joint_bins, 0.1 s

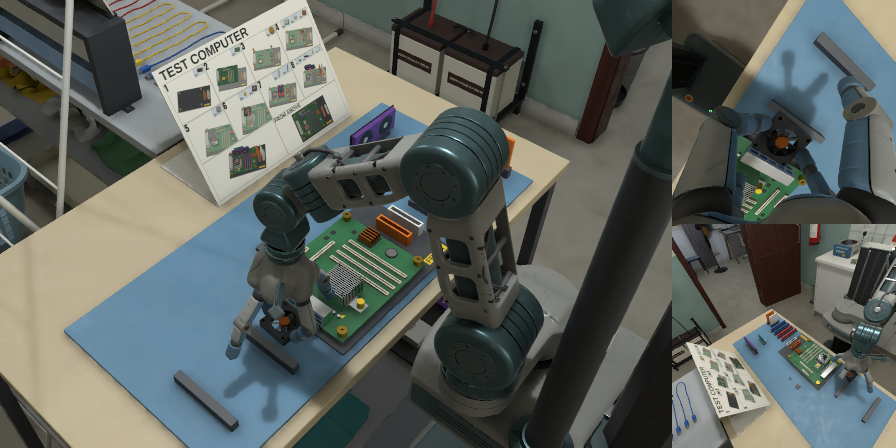R joints -92 83 11 123 -6 44 20, 367 242 107, 1 8 -100, 99 -13 0, 51, tips 0 -35 156, 98 0 155, 0 35 158, -98 0 155. Torso joints 578. Base. Camera -167 724 1070, 46 -52 -72, -75 -66 1

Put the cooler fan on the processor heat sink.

137 137 122 131 126 134 108 57 128 128 128 128 128 128 128 128 128 128 128 128 128 128 128 128
